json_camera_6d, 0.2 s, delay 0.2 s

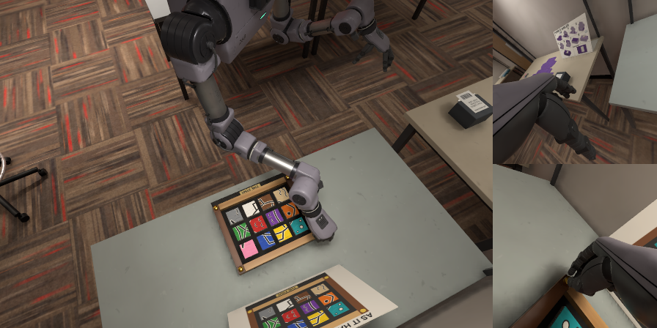R 266 237 965, 5 50 87, 69 61 -39, 1, tips 15 41 124, 21 59 125, 5 56 125, -11 40 65, -27 38 58. L 485 -391 1062, 4 49 87, -94 -27 20, 96, tips 15 12 123, 26 -105 124, 5 -106 125, -16 -106 122, -40 -102 103. Base. Camera 1031, -5 -49 -87
{"right": {"position": [0.266, 0.237, 0.965], "rotation": [0.718, -0.620, 0.316, 0.694, 0.608, -0.385], "gripper": 0.001, "thumb": [0.015, 0.041, 0.124], "index": [0.021, 0.059, 0.125], "middle": [0.005, 0.056, 0.125], "ring": [-0.011, 0.040, 0.065], "little": [-0.027, 0.038, 0.058]}, "left": {"position": [0.485, -0.391, 1.062], "rotation": [-0.335, 0.827, -0.452, -0.941, -0.272, 0.201], "gripper": 0.096, "thumb": [0.015, 0.012, 0.123], "index": [0.026, -0.105, 0.124], "middle": [0.005, -0.106, 0.125], "ring": [-0.016, -0.106, 0.122], "little": [-0.040, -0.102, 0.103]}, "base": [0.000, 0.000, 0.000]}

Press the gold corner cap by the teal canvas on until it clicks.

{"right": {"position": [0.265, 0.242, 0.974], "rotation": [0.718, -0.620, 0.316, 0.694, 0.608, -0.385], "gripper": 0.009, "thumb": [0.015, 0.033, 0.125], "index": [0.021, 0.056, 0.126], "middle": [0.005, 0.057, 0.125], "ring": [-0.011, 0.040, 0.066], "little": [-0.027, 0.037, 0.059]}, "left": {"position": [0.485, -0.391, 1.062], "rotation": [-0.335, 0.827, -0.452, -0.941, -0.272, 0.201], "gripper": 0.096, "thumb": [0.015, 0.012, 0.123], "index": [0.026, -0.105, 0.124], "middle": [0.005, -0.106, 0.125], "ring": [-0.016, -0.106, 0.122], "little": [-0.040, -0.102, 0.103]}, "base": [0.000, 0.000, 0.000]}
